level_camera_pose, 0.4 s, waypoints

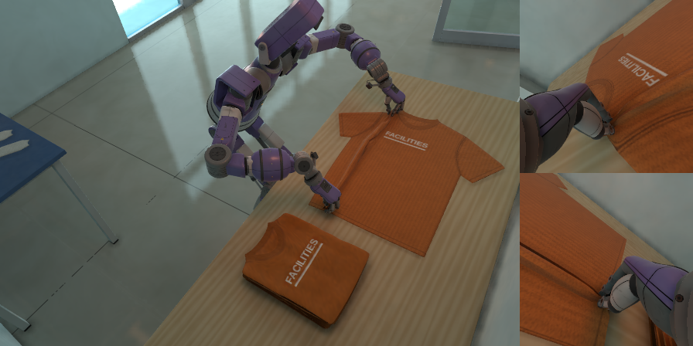R 147 1118 819, 0 100 0, 82 0 -57, 1, tips 16 34 125, 21 50 126, 7 51 126, -12 47 122. L 496 1118 1324, 0 100 0, -82 0 57, 1, tips 15 -35 125, 21 -51 126, 2 -51 126, -13 -47 122. Base. Camera 1134, -8 74 67, 99 10 0
R537779455500600500582500443001t500500500i500500500m500500500r500500500 L624779581500600500418500557001t500500500i500500500m500500500r500500500 B500500500

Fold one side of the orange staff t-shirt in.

R537780455500600500582500443000t505544476i497475487m497487493 L624780581500600500418500557000t506456476i498526487m503512493r500501500
